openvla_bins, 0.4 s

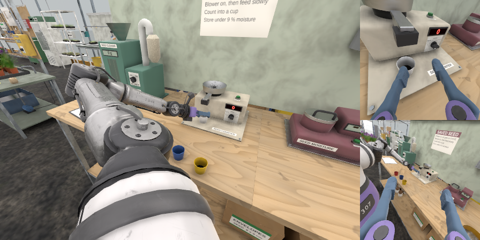R 340 131 13, -30 -42 86, 95 -17 25, 100. L 121 -30 774, 78 9 62, 62 5 -78, 55. Camera 491, 0 -84 -55

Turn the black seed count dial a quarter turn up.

128 128 128 128 128 128 255 149 133 118 105 122 78 123
